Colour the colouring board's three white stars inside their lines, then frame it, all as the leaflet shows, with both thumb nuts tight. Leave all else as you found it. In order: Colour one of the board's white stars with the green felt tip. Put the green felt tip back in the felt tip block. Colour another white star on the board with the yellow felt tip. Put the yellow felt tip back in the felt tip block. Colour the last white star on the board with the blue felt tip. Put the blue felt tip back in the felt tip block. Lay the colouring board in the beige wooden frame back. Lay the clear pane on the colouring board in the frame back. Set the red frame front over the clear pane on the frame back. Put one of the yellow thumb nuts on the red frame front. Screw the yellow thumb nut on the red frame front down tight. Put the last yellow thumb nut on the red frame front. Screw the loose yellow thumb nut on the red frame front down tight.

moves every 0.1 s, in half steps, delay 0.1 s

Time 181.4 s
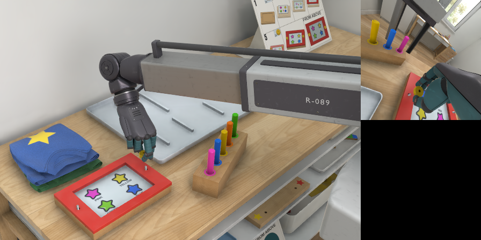C534 R484689486500600500551500414020t514528623i523563623m506564623r492529564l483531556e487634497

hold
hold
hold
R503500504
hold
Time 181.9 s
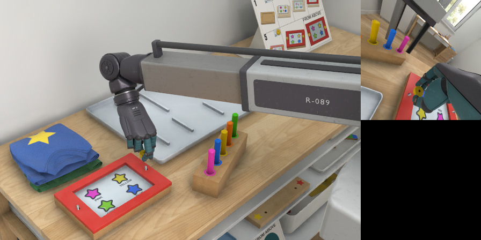C534 R484689487500600500551500414020t515528623i523563623m506563622r492529564l483531556e487634497

hold
R501498503
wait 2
R502512501
R504524500
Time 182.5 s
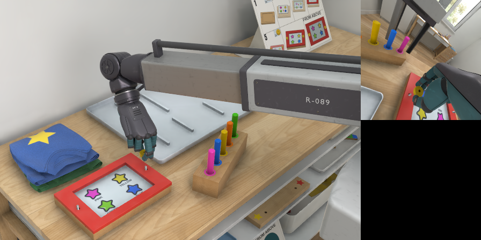C534 R484689487500600500551500414020t515528623i523563623m506563622r492529564l483531556e488634498

R504528500
R504524500503500499500
R502518501
R502514501
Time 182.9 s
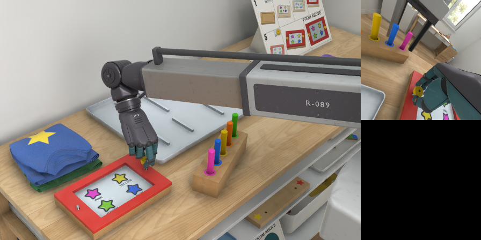C534 R485695486500600501551500414020t515528623i523563623m506563622r492529564l483531556e488638497

R501510503
R501506503
R499504502
R500504500
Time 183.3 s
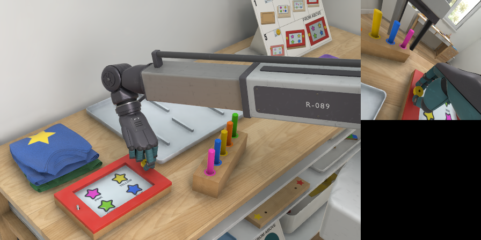C534 R485697487500600501551500414020t515528623i523563623m506563622r492529564l483531556e488641497

R502504501
R501504503t503515495
R501504503
R502504501
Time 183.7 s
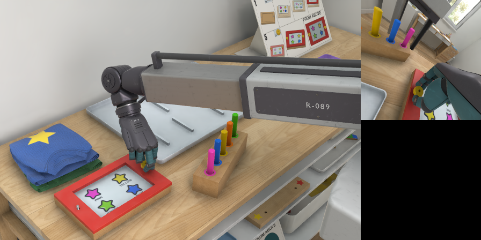C534 R485698487500600501551501414020t515529623i523563623m506563622r492529564l483531556e488641497

hold
R502500501
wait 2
R501500503500532500500
R501498503500566500500
